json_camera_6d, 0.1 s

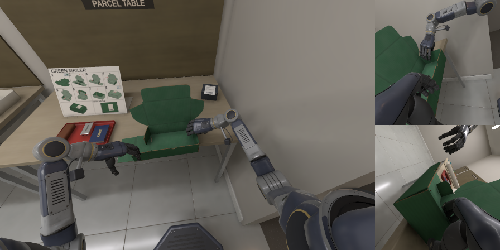R 38 48 750, -32 31 90, -94 1 -34, 37, tips 14 22 124, 20 76 125, 4 72 125, -12 70 122, -29 76 109. L -239 159 539, 17 70 69, -77 53 -35, 79, tips 15 4 125, 21 -89 125, 4 -91 125, -12 -90 121, -28 -92 108. Base. Head -6 47. Camera 1448, 0 -68 -73
{"right": {"position": [0.038, 0.048, 0.750], "rotation": [0.115, 0.950, -0.291, -0.942, 0.011, -0.336], "gripper": 0.037, "thumb": [0.014, 0.022, 0.124], "index": [0.020, 0.076, 0.125], "middle": [0.004, 0.072, 0.125], "ring": [-0.012, 0.070, 0.122], "little": [-0.029, 0.076, 0.109]}, "left": {"position": [-0.239, 0.159, 0.539], "rotation": [0.619, 0.473, -0.627, -0.768, 0.534, -0.355], "gripper": 0.079, "thumb": [0.015, 0.004, 0.125], "index": [0.021, -0.089, 0.125], "middle": [0.004, -0.091, 0.125], "ring": [-0.012, -0.090, 0.121], "little": [-0.028, -0.092, 0.108]}, "base": [0.000, 0.000, 0.000], "head": [-0.112, 0.821]}

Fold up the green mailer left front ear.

{"right": {"position": [0.035, 0.027, 0.722], "rotation": [0.155, 0.930, -0.332, -0.956, 0.057, -0.288], "gripper": 0.043, "thumb": [0.015, 0.019, 0.124], "index": [0.021, 0.074, 0.125], "middle": [0.004, 0.075, 0.125], "ring": [-0.012, 0.075, 0.122], "little": [-0.028, 0.077, 0.109]}, "left": {"position": [-0.239, 0.159, 0.540], "rotation": [0.619, 0.472, -0.628, -0.767, 0.535, -0.355], "gripper": 0.066, "thumb": [0.015, -0.006, 0.127], "index": [0.021, -0.083, 0.125], "middle": [0.004, -0.087, 0.125], "ring": [-0.012, -0.090, 0.121], "little": [-0.027, -0.092, 0.108]}, "base": [0.000, 0.000, 0.000], "head": [-0.112, 0.821]}
